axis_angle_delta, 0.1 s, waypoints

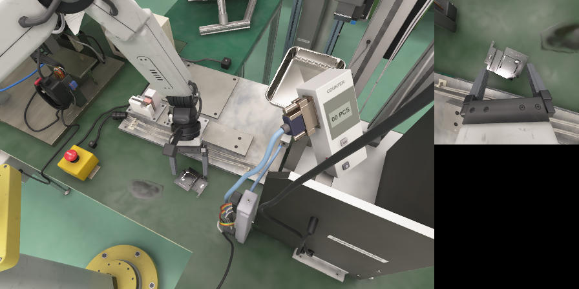R 459 85 777, -18 -57 -80, -92 39 -7, 68. Camera 458 -221 1405, 12 48 -87, 95 -32 -5

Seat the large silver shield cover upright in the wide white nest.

position: 1.2 -0.5 -0.1; rotation: 0.26 -0.03 -0.97 24.6
